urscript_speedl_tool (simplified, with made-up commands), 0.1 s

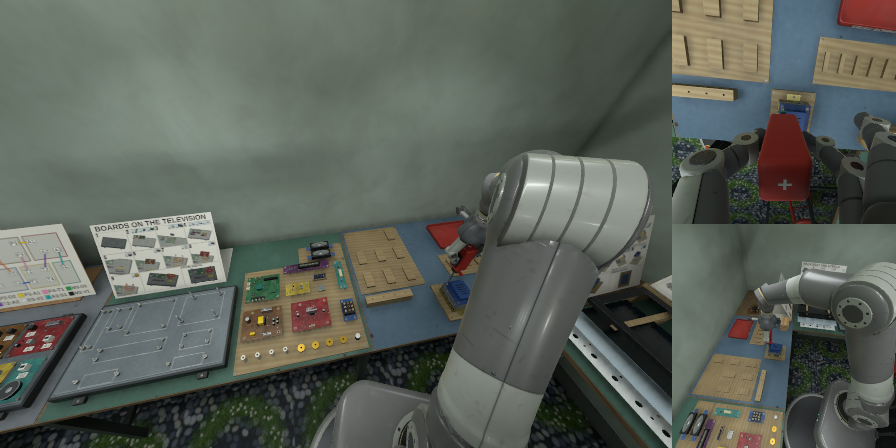R 430 600 478, 2 100 1, 97 -2 23, 35, tips 0 -31 175, 30 95 176, 0 27 178, -30 95 176. Base. Camera 824, 0 68 73, 100 0 0

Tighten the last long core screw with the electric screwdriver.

speedl(in_tool([-0.017, 0.018, -0.061, 0.00, 0.00, 0.00]), a=5)
rq_move(221)
set_thumb([0.000, 0.000, 0.000])
set_index([0.000, 0.000, 0.000])
set_middle([0.000, 0.000, 0.000])
set_ring([0.000, 0.000, 0.000])
set_base([0.000, 0.000, 0.00])
